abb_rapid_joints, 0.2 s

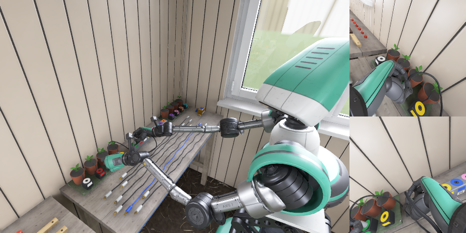R joints 68 -1 -50 43 12 -28 103, 777 63 72, 43 75 -51, 86 -52 -3, 0, tips 18 41 105, 19 54 107, 7 45 63, -10 44 56, -22 42 51. L joints 48 12 -17 68 -11 -45 105, 778 228 72, 74 -41 -53, -47 -88 2, 0, tips 18 -40 106, 19 -53 106, 7 -45 63, -11 -44 55, -22 -42 50. Torso joints 194. Base. Camera 144 680 734, 44 -75 -50, -85 -52 3
T_ROB_R: MoveAbsJ [68.1,-1.2,-49.7,42.9,11.9,-28.0,102.9], vmax, fine, tool0;
T_ROB_R: g_MoveTo 0.0;
T_ROB_R: Set_thumb [18.4,40.9,105.3];
T_ROB_R: Set_index [19.1,53.9,106.6];
T_ROB_R: Set_middle [6.6,44.8,62.6];
T_ROB_R: Set_ring [-10.2,43.5,56.0];
T_ROB_R: Set_little [-22.1,41.8,50.9];
T_ROB_L: MoveAbsJ [48.4,12.1,-17.1,68.4,-11.3,-45.4,105.3], vmax, fine, tool0;
T_ROB_L: g_MoveTo 0.0;
T_ROB_L: Set_thumb [18.3,-39.8,105.7];
T_ROB_L: Set_index [19.5,-52.7,105.9];
T_ROB_L: Set_middle [6.6,-44.8,62.7];
T_ROB_L: Set_ring [-10.5,-43.5,55.4];
T_ROB_L: Set_little [-21.9,-41.8,50.3];
Set_torso [194.2];
Set_base [0.0,0.0,0.0];

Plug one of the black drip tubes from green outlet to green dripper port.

T_ROB_R: MoveAbsJ [68.6,-1.5,-49.5,42.2,12.7,-28.9,102.0], vmax, fine, tool0;
T_ROB_R: Set_thumb [18.3,42.8,101.8];
T_ROB_R: Set_index [19.6,51.8,103.2];
T_ROB_R: Set_middle [6.6,44.8,68.7];
T_ROB_R: Set_ring [-10.2,41.0,60.1];
T_ROB_R: Set_little [-21.1,40.3,56.0];
T_ROB_L: MoveAbsJ [49.1,12.0,-17.0,67.7,-10.5,-46.4,104.4], vmax, fine, tool0;
T_ROB_L: Set_thumb [18.8,-42.7,102.2];
T_ROB_L: Set_index [20.0,-51.7,103.0];
T_ROB_L: Set_middle [6.6,-44.8,68.8];
T_ROB_L: Set_ring [-9.5,-40.4,60.0];
T_ROB_L: Set_little [-20.9,-39.8,54.4];
Set_torso [192.7];
Set_base [0.1,0.0,0.0];
